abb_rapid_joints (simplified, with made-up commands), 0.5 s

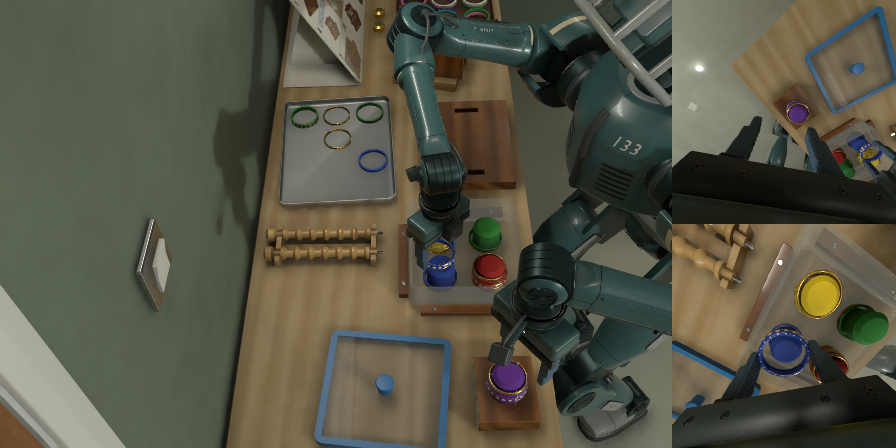R joints 112 16 -108 98 -70 77 -32, 422 -16 88, 1 0 -100, -95 -31 -1, 65. L joints 133 52 -112 90 -65 103 -130, 450 309 247, -1 0 -100, 25 -97 0, 60. Torso joints 253. Base. Camera 816 716 1209, -17 -60 -78, -92 37 -8
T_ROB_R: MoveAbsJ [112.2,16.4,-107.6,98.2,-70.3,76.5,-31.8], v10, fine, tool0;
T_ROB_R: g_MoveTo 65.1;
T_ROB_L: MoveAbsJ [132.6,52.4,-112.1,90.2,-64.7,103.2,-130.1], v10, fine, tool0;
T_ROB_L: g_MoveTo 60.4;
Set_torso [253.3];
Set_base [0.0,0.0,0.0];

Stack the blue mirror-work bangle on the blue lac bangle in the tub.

T_ROB_R: MoveAbsJ [111.5,15.2,-107.7,98.3,-70.9,75.6,-30.5], v30, fine, tool0;
T_ROB_R: g_MoveTo 60.0;
T_ROB_L: MoveAbsJ [132.6,52.4,-112.1,90.2,-64.7,103.1,-130.1], v10, fine, tool0;
